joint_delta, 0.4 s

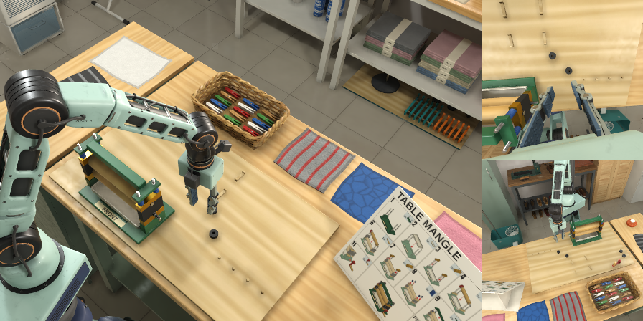R joints 41 19 -3 111 0 51 -36, 349 -300 179, -2 0 -100, -13 -99 0, 43. Torso joints 415. Base. Camera -270 -619 1253, 58 20 -79, 37 -93 3

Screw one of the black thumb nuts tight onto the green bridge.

R508601483506518385540500 B500500500
